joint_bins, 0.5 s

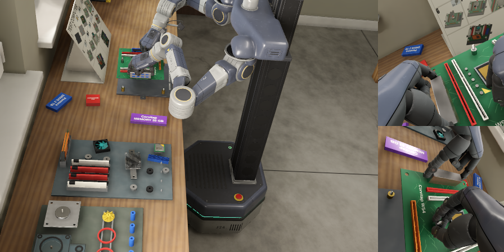R joints 47 82 -79 117 78 -67 15, 410 -60 114, 0 0 -100, 58 81 0, 2, tips 16 38 124, 23 57 125, 6 53 124, -10 43 56, -22 41 51. L joints 37 82 -81 117 53 -82 83, 456 48 120, 0 -25 -97, -100 -1 1, 60, tips 14 4 125, 14 -96 125, 6 -45 63, -10 -43 56, -22 -42 51. Torso joints 459. Base. Camera 470 1700 1293, -12 -74 -66, -99 6 11

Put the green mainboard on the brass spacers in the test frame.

138 118 116 138 114 134 128 0 128 128 128 128 128 128 128 128 128 128 128 128 128 128 128 128 118 117 134 112 132 135 119 128 128 128 128 128 128 128 128 128 128 128 128 128 128 128 128 128 128 128
